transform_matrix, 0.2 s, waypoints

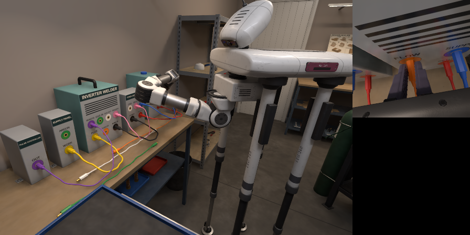R 505 -486 161, 50 -40 -77, -63 -78 0, 14. Base. Camera 610 783 558, -19 -90 -39, -98 19 3
matrix: 0.596 -0.631 0.497 0.505 -0.484 -0.776 -0.404 -0.486 0.641 0.000 -0.768 0.161; gripper: 0.014
base: 0.000 0.000 0.000

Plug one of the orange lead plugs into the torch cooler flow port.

matrix: 0.598 -0.626 0.501 0.504 -0.483 -0.780 -0.398 -0.485 0.640 -0.004 -0.769 0.161; gripper: 0.024
